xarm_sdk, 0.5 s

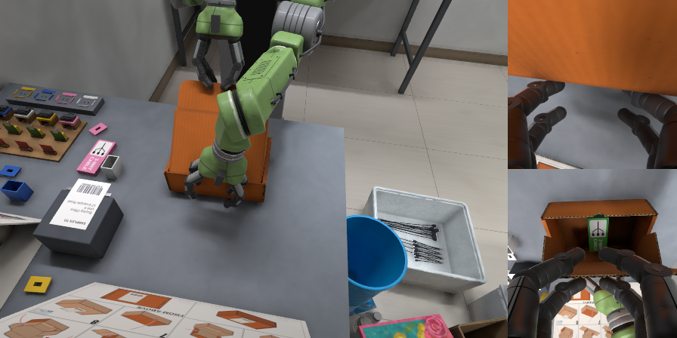R 426 -12 217, 41 1 -91, -2 100 0, 14, tips 19 -15 146, 18 15 146, -18 15 147, -18 -15 146. L 616 9 60, 1 -26 -97, -2 97 -26, 59, tips 18 38 147, 18 -38 147, -18 -38 147, -18 38 146. Base. Camera 982 140 634, -61 -7 -79, -15 99 3
right.set_servo_cartesian([425.9, -12.3, 216.9, 179.8, 24.2, -178.8])
right.set_gripper_position(93)
right.move_thumb(18.6, -14.6, 146.3)
right.move_index(18.4, 15.1, 146.4)
right.move_middle(-18.4, 15.1, 146.5)
right.move_ring(-18.4, -15.0, 146.1)
left.set_servo_cartesian([615.8, 8.8, 59.9, -165.0, 0.1, -178.6])
left.set_gripper_position(400)
left.move_thumb(18.1, 37.8, 146.7)
left.move_index(18.4, -37.5, 146.7)
left.move_middle(-18.4, -38.0, 146.8)
left.move_ring(-18.4, 38.0, 146.4)
base.move(0.0, 0.0, 0.0)

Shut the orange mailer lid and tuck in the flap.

right.set_servo_cartesian([394.4, -13.7, 169.8, 179.8, 21.1, -178.3])
right.move_thumb(18.6, -14.5, 146.3)
right.move_index(18.4, 14.9, 146.4)
right.move_middle(-18.4, 15.3, 146.5)
right.move_ring(-18.4, -15.7, 146.4)
left.set_servo_cartesian([614.5, 9.0, 60.4, -165.0, 0.1, -178.6])
left.move_thumb(19.1, 37.8, 146.7)
left.move_index(18.4, -37.6, 146.7)
left.move_middle(-18.4, -38.3, 146.8)
left.move_ring(-18.4, 38.3, 146.4)
base.move(0.0, -0.1, 0.0)
